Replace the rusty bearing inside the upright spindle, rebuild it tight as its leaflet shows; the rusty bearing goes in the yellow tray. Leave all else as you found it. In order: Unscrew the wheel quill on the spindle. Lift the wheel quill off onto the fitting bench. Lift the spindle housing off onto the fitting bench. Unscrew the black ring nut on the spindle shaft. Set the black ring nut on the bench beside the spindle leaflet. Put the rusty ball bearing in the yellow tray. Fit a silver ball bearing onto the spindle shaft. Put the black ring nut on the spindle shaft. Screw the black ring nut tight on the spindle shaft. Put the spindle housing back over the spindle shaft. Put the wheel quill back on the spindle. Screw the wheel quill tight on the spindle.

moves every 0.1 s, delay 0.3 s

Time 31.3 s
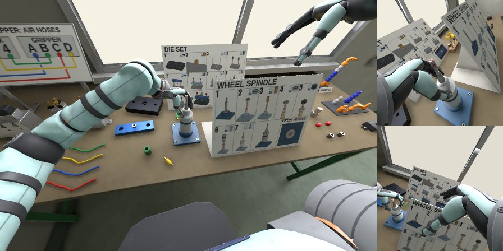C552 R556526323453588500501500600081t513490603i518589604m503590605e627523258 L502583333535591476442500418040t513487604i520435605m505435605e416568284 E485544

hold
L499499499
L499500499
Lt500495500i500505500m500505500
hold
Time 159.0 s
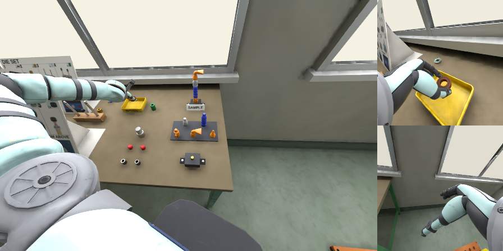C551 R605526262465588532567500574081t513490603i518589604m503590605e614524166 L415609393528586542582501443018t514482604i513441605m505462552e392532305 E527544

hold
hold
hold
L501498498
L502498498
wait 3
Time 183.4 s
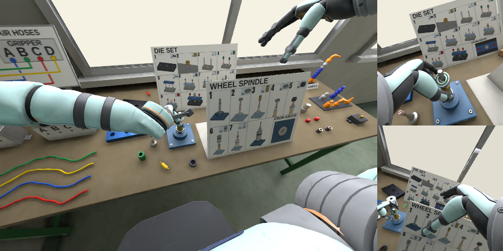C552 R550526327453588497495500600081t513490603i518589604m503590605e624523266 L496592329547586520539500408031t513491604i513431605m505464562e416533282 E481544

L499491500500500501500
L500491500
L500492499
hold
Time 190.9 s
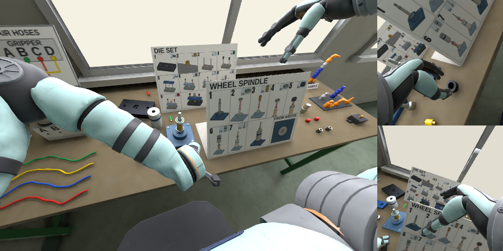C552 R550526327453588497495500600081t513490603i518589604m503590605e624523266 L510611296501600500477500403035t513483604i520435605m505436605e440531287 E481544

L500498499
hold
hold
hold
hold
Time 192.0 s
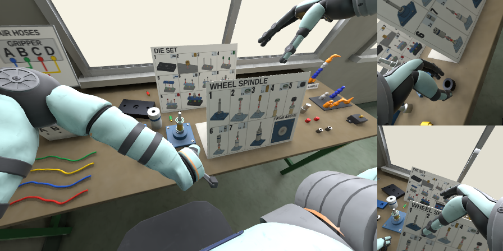C552 R550526327453588497495500600081t513490603i518589604m503590605e624523266 L510615297500600500476500403040t513487604i520435606m505435605e440535288 E481544

Lt500496500i500504500m500505500
Lt500501500i500504500m500504500
Lt500499499i500500501m500501499
Lt501491498i500502499m500504498
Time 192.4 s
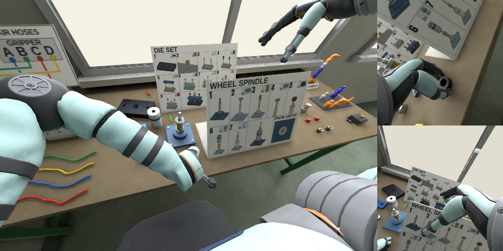C552 R550525327453588497495500600081t513490603i518589604m503590605e624523266 L510618297500600500476500403028t513481604i520440605m505442605e441537288 E481544

L499499498t501484497i499504499m500506498
Lt501483496i499506498m500507498
L500498499i499507499m500508498
L500492499
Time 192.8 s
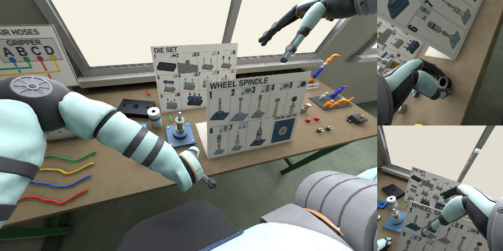C552 R550525327453588497495500600081t513490603i518589604m503590605e624523266 L510619297500600500476500403026t513479604i520441605m506442605e441537288 E481544

L499484500500499500500m499509497
L498474502500494500500i499508498
L496466505500488500500
L494460511500485500500
L492458517500483500500
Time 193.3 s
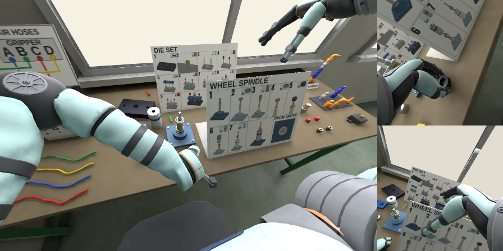C552 R550525327453588497495500600081t513490603i518589604m503590605e624523266 L510614298500600500478500402025t513479604i520441605m505443605e441532287 E481544

L490459521500482500500
L489460524500482500500
L488462526500483501500
L486464527500483501500
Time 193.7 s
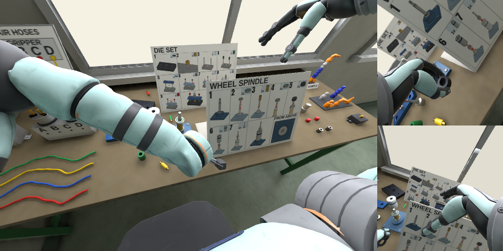C552 R550525327453588497495500600081t513490603i518589604m503590605e624523266 L507597304501600500502500400025t513479604i520441605m505443605e440518284 E481544

L486466529501482500500
L486470531501482500500
L486480529501485500500
L488490524501489500500
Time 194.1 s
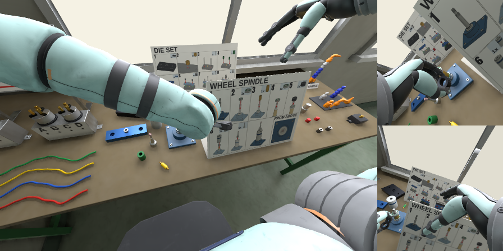C552 R550525327453588497495500600081t513490603i518589604m503590605e624523266 L502582316500600499528499404025t513479604i520441605m505443605e440508279 E481544

L492501516500491501500
L495508507500494501500
L498506501501497500500
hold
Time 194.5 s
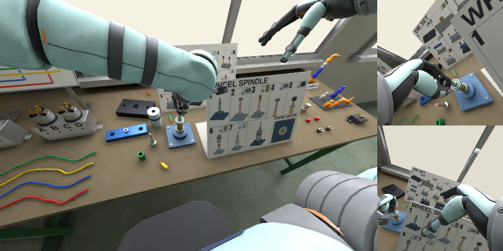C552 R550525327453588497495500600081t513490603i518589604m503590605e624523266 L497575328501600500547499412025t513479604i520441605m505443605e443508279 E481544

hold
hold
hold
hold
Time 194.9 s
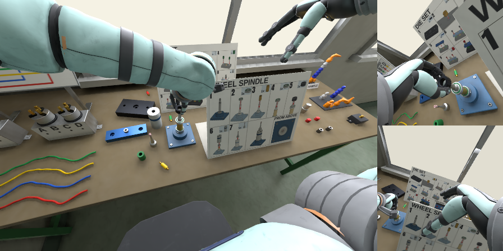C552 R550525326453588497495500600081t513490603i518589604m503590605e624523266 L497578330500600500551500414025t513479604i520441605m505443605e444509280 E481544

hold
L499502498501500499500
L499506498501500498500
L499507498
L499507498
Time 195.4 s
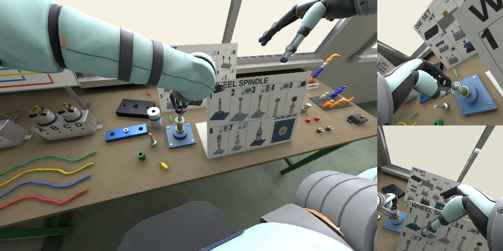C552 R550525326453588497495500600081t513490603i518589604m503590605e624523266 L496578330501600500551500414025t513479604i520441605m505443605e443509280 E481544

L499509499t499490498i499505499m501505499
L499512499
L499512498
L500510498m500506498
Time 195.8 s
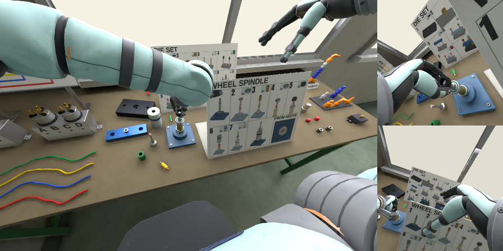C552 R550525326453588497495500600081t513490603i518589604m503590605e624523266 L496582330502600501551500414025t513479604i520441605m505443605e443511281 E481544

L500508498
L499506498
L499503499
Lt502489498
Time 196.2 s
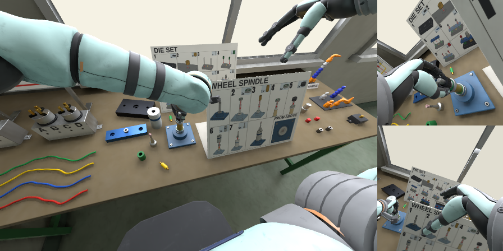C552 R550525326453588497495500600081t513490603i518589604m503590605e624523266 L497588329502600501551500414026t511480604i520441605m506443606e444514282 E481544

L499499498t502487497i499506499m500507498
Lt502485496i499507498m500508497
L499499498500502500500t502483496i499508498m499509497
L500499499500513501500t502482495
L500499500500527502500i499509498
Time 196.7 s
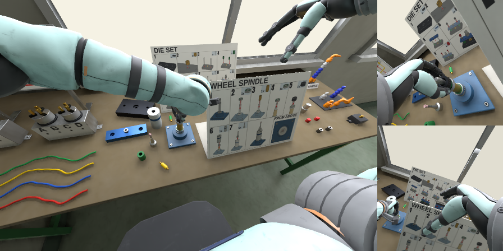C552 R550525326453588497495500600081t513490603i518589604m503590605e624523266 L496589330502600501551500414025t512480604i520441605m506443605e444515282 E481544

L500499499500541501500
L500499499500550500500
L499499499500554500500
L500499499500556500500
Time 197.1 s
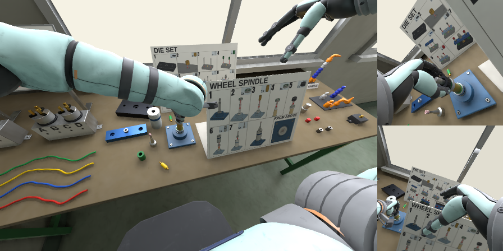C552 R550525327453588497495500600081t513490603i518589604m503590605e624523266 L497589330500600500525500403025t512479604i520441605m505443605e433519283 E481544

L500499499500556499500
L499499499500555499500
L499499499500554499500
L500499499500555499500
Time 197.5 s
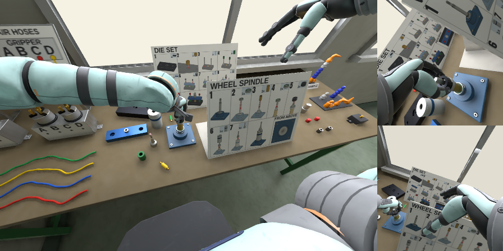C552 R550525326453588497495500600081t513490603i518589604m503590605e625523266 L497589330499600500446499416025t513479604i520441605m505443605e416532282 E481544

L500499499499555499500
L500499499499554499500t500487497i499507499m501507498
L500499498500546499500t500496499i500502499m500503499
L499499498500533499500t500501500i500499500m500499500
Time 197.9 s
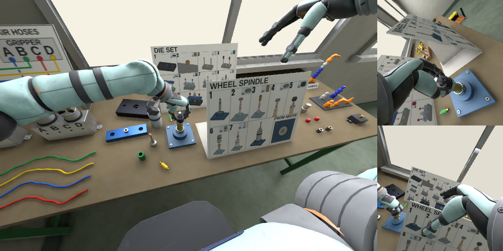C552 R550525326453588497495500600081t513490603i518589604m503590605e624523266 L497589330499600500402499483025t513479604i520441605m505443605e418546284 E481544

L499499498500506500500t500501500
L499499498500479500500t500502500i500498500m500498500
L498499498500460500500t500502500i500497500m500497500
L498499498500450500500t500503500i500496500m500496500
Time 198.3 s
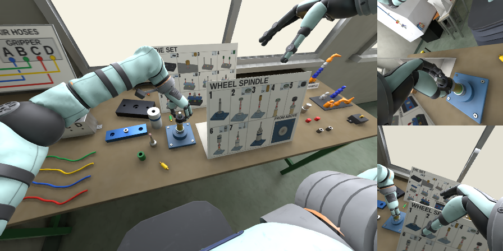C552 R550525326453588497495500600081t513490603i518589604m503590605e624523265 L497589330500600500408501539027t513481604i520440605m505442605e428550286 E481544

L499498498500446500500t500502500i500498500
L501498499501445500500e487457492
L501498498501445499500i500501500m500499500
L501497498501445499500
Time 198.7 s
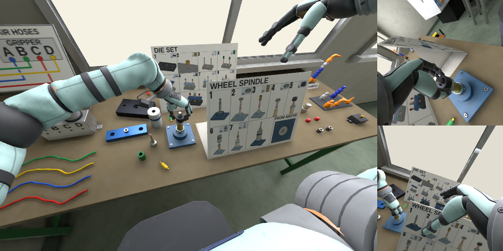C552 R550525326453588497495500600081t513490603i518589604m503590605e625523266 L497589330499600499403499478033t513483604i520437605m505438606e415543283 E481544

L500498499501445499500
L499498499501445499500m501500500
L499497499501445500500
L500497499501446501500t500497500i500503500m501503500
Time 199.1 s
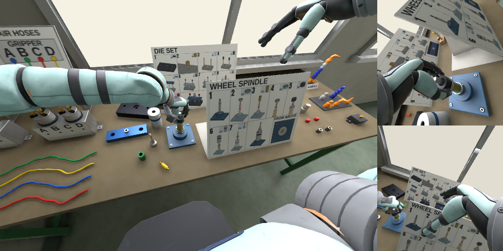C552 R550526327453588497495500600081t513490603i518589604m503590605e624524266 L497590330499600499451499413034t513484604i520437605m505437606e420526282 E481544

L500497499501454501500t500495500i500505500m500506500
L500497499501467501500
L500498499501493501500t500501500i500505500m500505500
L499498499500520501500t501494499i500502500m500503499
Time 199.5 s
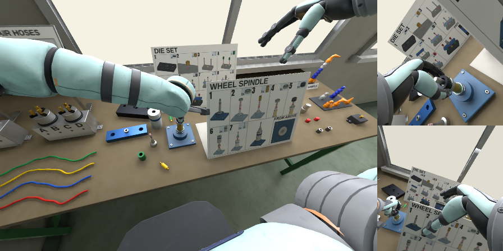C552 R550526327453588497495500600081t513490603i518589604m503590605e624523266 L497590330501600499528499404032t513483604i520439605m506438606e440516283 E481544

L498498499500539500500t502486497i499505499m500506498
L499498498500550499500t502480494i499508497m500508496e450523500
L499499498500554499500t501481495
L499499499500555499500t500481494i499510497m500509496
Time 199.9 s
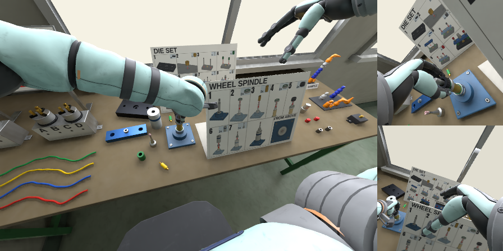C552 R549526327453588497495500600081t513490603i518589604m503590605e624523266 L496589330500600499525500403027t513482604i520442606m505442606e434518283 E481544

L500498499500556499500t499482495
L500498499501555499500
L499498499501554499500m499510497
L499498499500555499500
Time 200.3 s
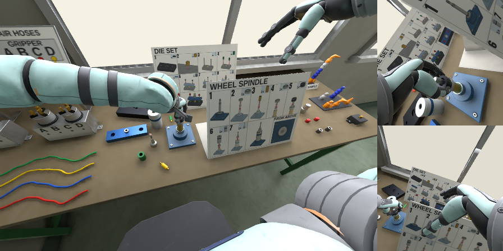C552 R550526327453588497495500600081t513490603i518589604m503590605e625524266 L497590330499600499446499416025t514479604i520441605m506442605e416530282 E481544

L500498499499555499500
L500498499499554499500t500487497i499508499m500508498
L500498499500546499500t500495499i500503499m501502499
L500498499500533499500t500501500i500499500m501499500
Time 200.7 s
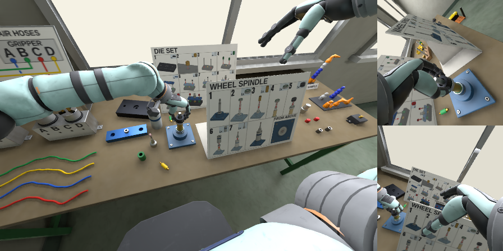C552 R550526327453588497495500600081t513490603i518589604m503590605e624524266 L496590330499600500402499482024t513479604i520442605m505442605e418546284 E481544

L500498498500506500500t500501500i500499500m500498500e510509502
L499498498500480500500t499502500i500498500m500498500
L498498498500461500500t499502500i500497500m500497500
L499498498500450500500t500502500i500497500
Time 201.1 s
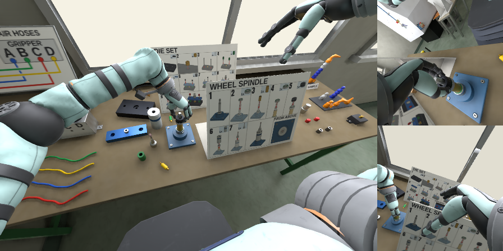C552 R550526327453588497495500600081t513490603i518589604m503590605e624523266 L497590330500600500408500539027t514480604i521440605m505441605e428551286 E481544

L500499498500446500500
L501498498500445499500t500502500
L501498498500445499500i500501500m500499500
L500498498500445499500i499500500
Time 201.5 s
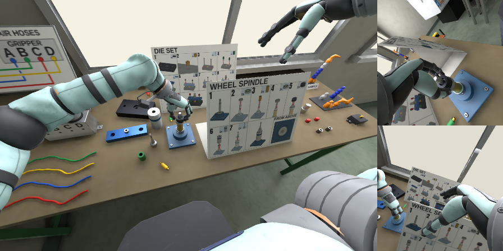C552 R550526327453588497495500600081t513490603i518589604m503590605e625524266 L497590330499600500403499478032t513482604i521437605m505438606e415546283 E481544

L500498499500445500500
L499498499501445500500
L499498499501445501500
L500498499501446501500t499497500i500503500m500503500
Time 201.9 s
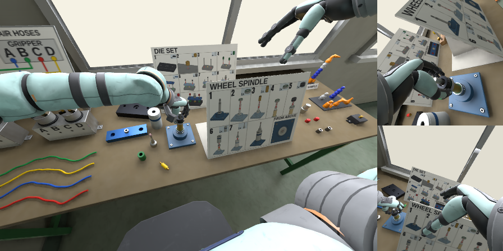C552 R550526327453588497495500600081t513490603i518589604m503590605e624524266 L497590330500600499451499413034t513484604i520437605m505437606e419530283 E481544

L500498499501454501500t499495500i500505500m500506500
L499497499501465502500
L499497499500480502500t500501500i500505500m500505500
Lt501496499i500501500m500502499
